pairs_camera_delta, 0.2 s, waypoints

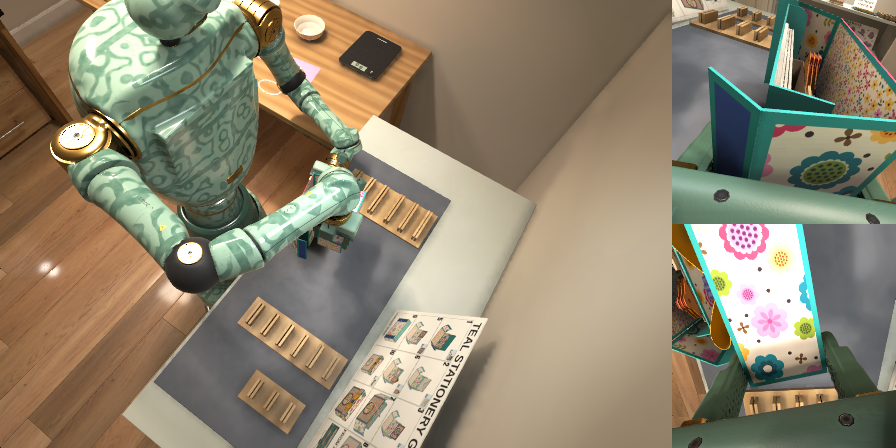R -10 33 973, -7 46 89, 92 38 -13, 61. L -51 -45 1139, -40 90 -19, -92 -38 12, 75. Base. Camera 1875, 7 -46 -89

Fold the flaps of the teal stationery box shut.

R: position x=+0 y=+0 z=-1 rotation rx=-0.4 ry=+0.0 rz=+0.4 grip=-2 | L: position x=-6 y=+2 z=-2 rotation rx=+0.0 ry=+0.0 rz=-0.1 grip=-6 | base forward=+0 left=+1 turn_left=+0.0
